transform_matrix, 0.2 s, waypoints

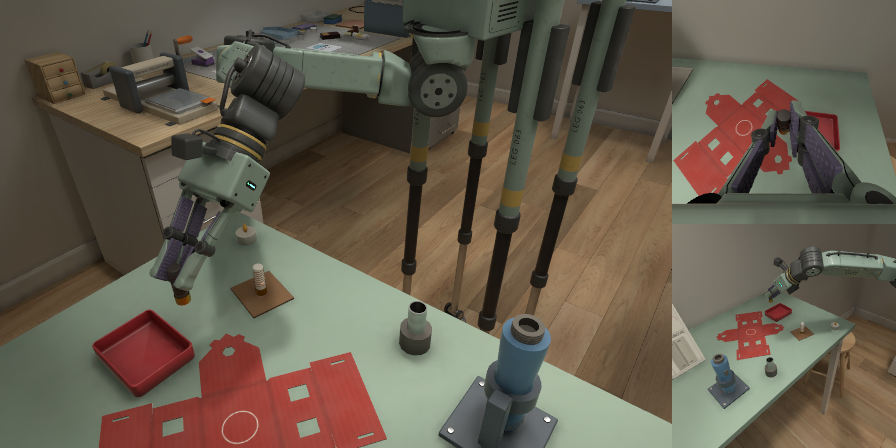R 839 179 162, 71 24 -66, 32 -95 0, 14. Base. Camera 951 633 516, -49 -66 -57, -79 61 -3
matrix: 0.630 0.319 0.708 0.839 0.213 -0.948 0.238 0.179 0.747 0.001 -0.665 0.162; gripper: 0.014
base: 0.000 0.000 0.000

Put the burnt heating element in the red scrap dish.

matrix: 0.637 0.237 0.734 0.871 0.157 -0.972 0.177 0.139 0.755 0.003 -0.656 0.142; gripper: 0.000
